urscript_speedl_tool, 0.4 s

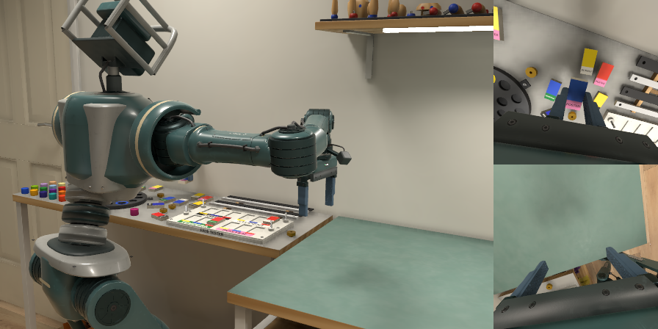R 176 351 1258, 1 100 0, -63 0 -77, 110. L -221 423 1893, 0 100 1, 90 0 -44, 29. Base. Camera 514, 0 19 98, 100 -1 0

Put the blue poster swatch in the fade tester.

speedl(in_tool([0.000, 0.000, 0.000, 0.00, 0.00, 0.00]), a=5) # right
rq_move(0) # right
speedl(in_tool([-0.152, 0.236, 0.002, 0.00, 0.00, 0.05]), a=5) # left
rq_move(208) # left
set_base([0.000, 0.000, 0.000])
